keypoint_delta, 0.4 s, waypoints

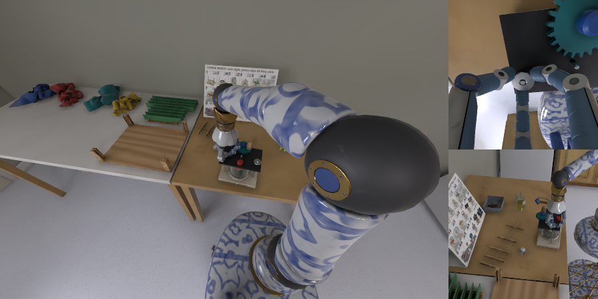R 3 476 368, -1 100 0, 65 1 -76, 23, tips 0 -20 146, 17 9 146, -17 9 146. Base. Camera 624, 0 77 63, 100 0 0

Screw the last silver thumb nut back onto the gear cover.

R499500499497500500508500498t500498500i503501500m498502500 B500500500
